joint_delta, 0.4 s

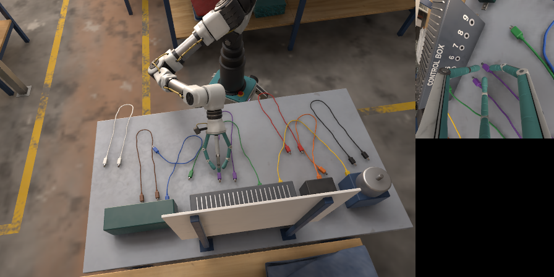R joints -42 41 78 119 -135 78 33, 295 -756 42, 37 -60 -71, -37 60 -71, 28, tips 0 -20 200, 17 10 200, -18 10 200. Torso joints 220. Base. Camera 506 -1121 1039, -27 40 -87, 88 47 -6

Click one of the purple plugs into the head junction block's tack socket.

R503505482471498472488496t500503500i497498500m503499500 B500500500
